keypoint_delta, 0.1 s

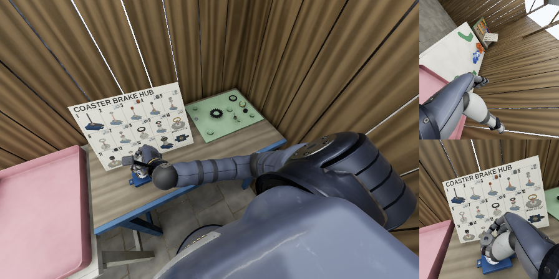R -280 525 274, -77 64 1, 0 -1 100, 16, tips 16 25 124, 16 68 125, 6 45 63, -10 43 56, -22 42 51. L -610 180 7, -60 -7 80, 75 -40 53, 96, tips 15 12 123, 21 -106 124, 4 -106 125, -13 -107 122, -28 -104 102. Base. Head -36 55. Camera 1518, 0 82 58, 100 0 0

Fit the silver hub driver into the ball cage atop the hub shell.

R500516500499500514499501485t502520494i502481494m500500501r500500500l500500500 L500500500 B500500500 E501500
